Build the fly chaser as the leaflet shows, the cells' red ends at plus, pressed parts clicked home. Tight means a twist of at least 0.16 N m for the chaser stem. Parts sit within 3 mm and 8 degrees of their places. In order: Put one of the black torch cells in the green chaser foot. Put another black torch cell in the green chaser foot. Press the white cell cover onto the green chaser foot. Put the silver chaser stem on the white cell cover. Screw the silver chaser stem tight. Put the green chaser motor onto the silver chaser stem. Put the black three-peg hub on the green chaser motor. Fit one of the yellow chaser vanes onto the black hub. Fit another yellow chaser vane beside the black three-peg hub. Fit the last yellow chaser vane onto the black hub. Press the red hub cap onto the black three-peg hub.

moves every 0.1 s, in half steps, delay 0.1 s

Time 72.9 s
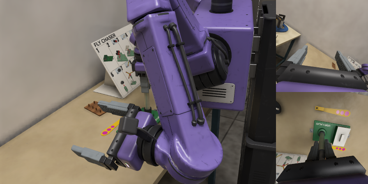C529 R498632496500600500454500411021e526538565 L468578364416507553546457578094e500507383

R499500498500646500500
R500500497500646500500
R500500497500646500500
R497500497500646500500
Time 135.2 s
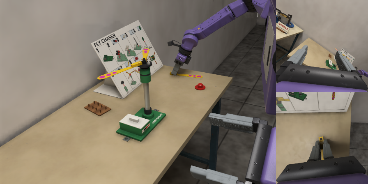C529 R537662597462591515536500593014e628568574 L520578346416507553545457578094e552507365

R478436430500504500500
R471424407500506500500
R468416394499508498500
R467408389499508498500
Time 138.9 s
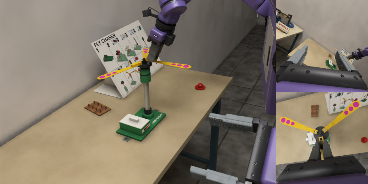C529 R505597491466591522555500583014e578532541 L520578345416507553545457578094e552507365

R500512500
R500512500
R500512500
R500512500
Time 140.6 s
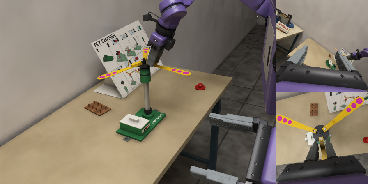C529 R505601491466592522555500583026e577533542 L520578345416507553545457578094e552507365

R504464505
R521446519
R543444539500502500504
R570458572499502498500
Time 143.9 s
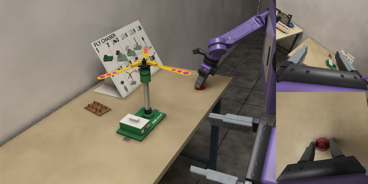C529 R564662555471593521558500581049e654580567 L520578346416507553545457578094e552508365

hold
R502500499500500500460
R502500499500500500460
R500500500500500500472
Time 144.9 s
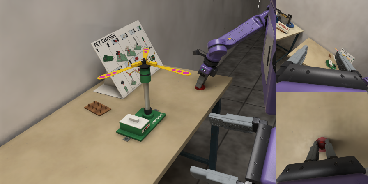C529 R563661555471593521558500582025e654580567 L520578346416507553545457578094e552508365

R457426455499484498500
R440410438500478500500
R431402427500476500500
R430398423500474500500
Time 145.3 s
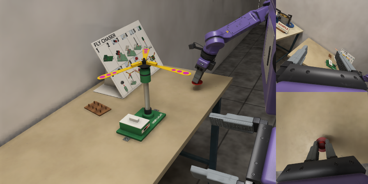C529 R555648547469593518549500587025e644572572 L520578346416507553545457578094e552508365

R430396420499474498500
R433394420497476500500
R436390420498478501500
R439388421498478501500
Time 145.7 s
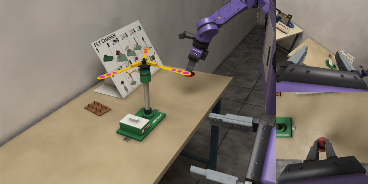C529 R545632535467594514537499593025e630559573 L520578346416507553545457578094e552508365

R440386422498478501500
R440386422498478501500
R439386424498480501500
R433390423498482501500
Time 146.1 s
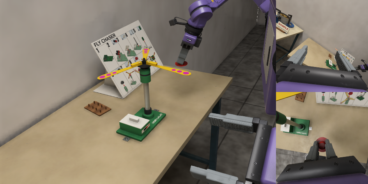C529 R534612521466593509525500597025e616545569 L520578346416507553545457578094e552508365

R426396424498482501500
R419414425498484501500
R413434427498484501500
R418462436498488501500
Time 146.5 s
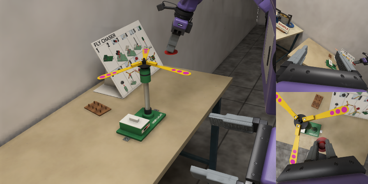C529 R520593506465594505513500599025e600531558 L520578345416507553545457578094e552508365

R428482445498490501500
R448498460
R464504473498496501500
R481504487
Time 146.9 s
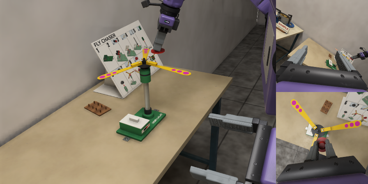C529 R508589496465594503507500600025e589529550 L520579345416507553545457578094e552508365

R491502495
hold
hold
hold
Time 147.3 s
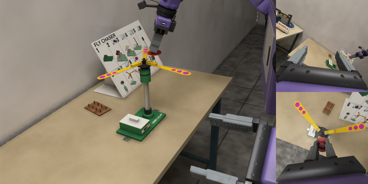C529 R507590495465593502507500600025e588530550 L520578346416507553545457578094e552508365

R487504503
R473508505
R460510505
R454512504
R459514503
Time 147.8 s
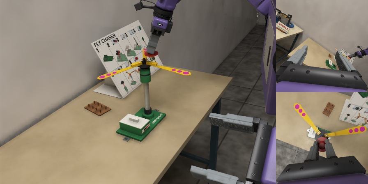C529 R502591496465594502507500600025e585531548 L520578346416507553545457578094e552508365

R470518502
R483516501
R493514501
R498512501
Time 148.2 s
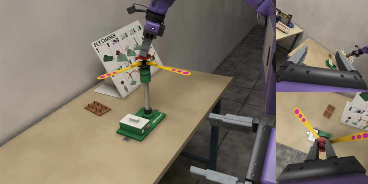C529 R497594496465594502507500600025e582533546 L520579345416507553545457578094e552508365

R500510500
hold
R500504500
hold
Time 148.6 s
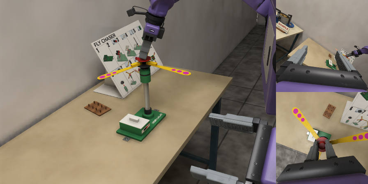C529 R497595496465594502507500600025e581533546 L520578345416507553545457578094e552508365

hold
hold
R500504500
R500506500
R500510500
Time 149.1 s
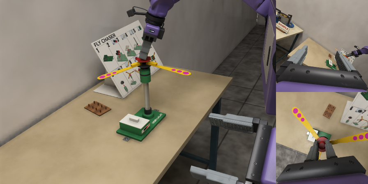C529 R497596496465593502507500600025e581533547 L520578345416507553545457578094e552508365

R500510500
R500512500
R501516502500500500500
R501520502
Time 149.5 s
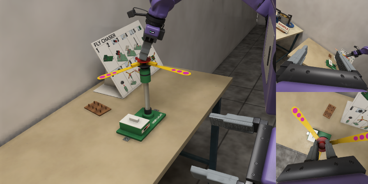C529 R497597496464593502507500600025e581534547 L520578345416507553546457578094e552507365

R500524503
R498526501
R498528501
R498530501
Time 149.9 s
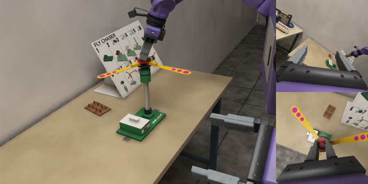C529 R497597496463593502507500600025e581534547 L521578345416507553546457578094e552508365

R498528501
R498522501
R498516501
R498510501
R498504501
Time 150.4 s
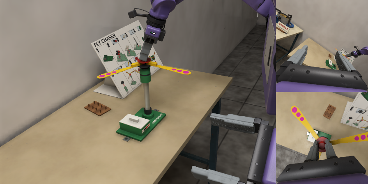C529 R497597496463593502507500600025e581534547 L521579345416507553546457578094e552508365

R498498501
R500494500
R500492500
hold
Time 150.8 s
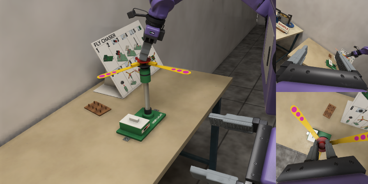C529 R497597496465593502507500600025e581534547 L520578346416507553545457578094e552508365

hold
R500496500501500502517
R500500500
R503504500500500500500
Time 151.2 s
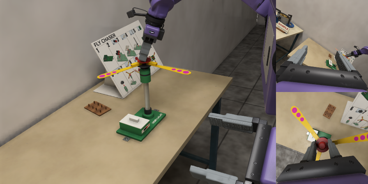C529 R496596496464593502506500600042e581533547 L520578346416507553545457578094e552507365

hold
hold
hold
hold
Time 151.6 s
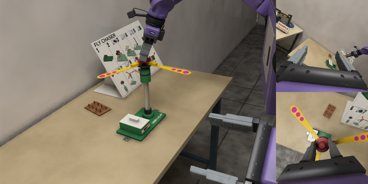C529 R497597496464593502506500600042e581534547 L520578346416507553545457578094e552507365

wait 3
R500484500
R503468503
R518452516500506500500
R538450536501514502500
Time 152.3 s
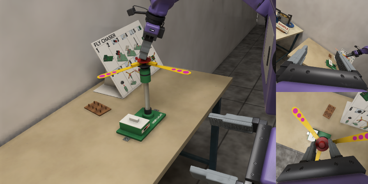C529 R497593497464593502507500600042e583532547 L520579345416507553545457578094e552508365

R565456563501522502500
R586466584501528502500
R601482598501530502500
R603496604501530502500
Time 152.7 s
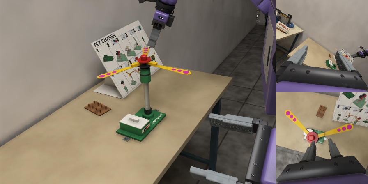C529 R508586508463593507520500598042e593530553 L520579345416507553546457578094e552508365

R601510606501530502500
R599522605501528502500
R597536604501528502500
R594546604503526500500
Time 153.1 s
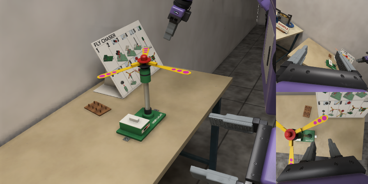C529 R528589529463592515538501592042e619537566 L520578345416507553546457578094e552508365

R591548596502524499500
R584544588502520499500
R573536572500518500500
R562530558502514499500
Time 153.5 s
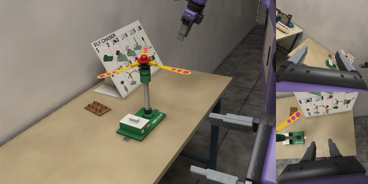C529 R543596544465591519550501587042e637555572 L520578346416507553546457578094e552508365

R546522542502510499500
R532516528502508499500
R517510517
hold
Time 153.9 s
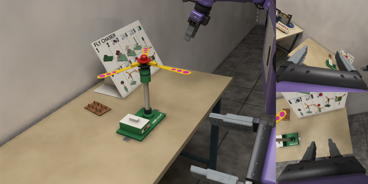C529 R549599550465591521554501584042e643566572 L520578346416507553546457578094e552508365

hold
hold
hold
hold
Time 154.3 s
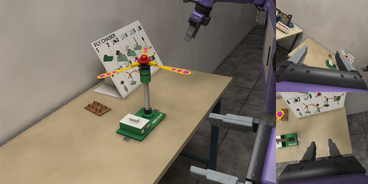C529 R550600551466591522555500584042e643568572 L520578346416507553545457578094e552508365

hold
hold
hold
hold
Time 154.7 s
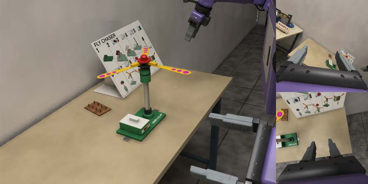C529 R550600551466591522555500584042e643568572 L520578346416507553545457578094e552508365

done
